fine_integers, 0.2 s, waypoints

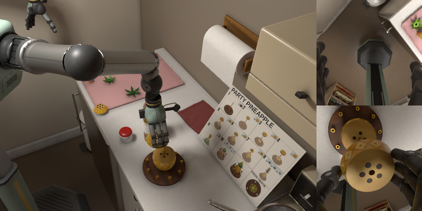R 133 -679 214, -16 -15 -98, -82 -53 21, 80, tips 0 -52 145, 23 41 146, 0 46 147, -23 41 147. L 570 124 309, 0 0 -100, 0 -100 0, 126, tips 0 76 145, 23 -74 147, 0 -74 147, -23 -74 147. Base. Camera -616 -944 1113, 69 24 -68, 33 -94 0
13259,-67880,21414,25818,-13898,-1024,8014,0,-5172,14507,2303,4104,14629,0,4613,14702,-2303,4084,14651,56979,12412,30866,-31396,2,27,12610,0,7575,14486,2303,-7409,14653,0,-7409,14653,-2303,-7409,14653,0,0,0

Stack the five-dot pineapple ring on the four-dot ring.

14207,-69141,21320,25815,-13887,-1003,6544,0,-4513,14537,2303,3895,14604,0,3966,14688,-2303,3966,14645,56983,12429,30863,-31397,1,16,12610,0,7576,14485,2303,-7410,14652,0,-7410,14652,-2303,-7410,14652,-15,-7,-3
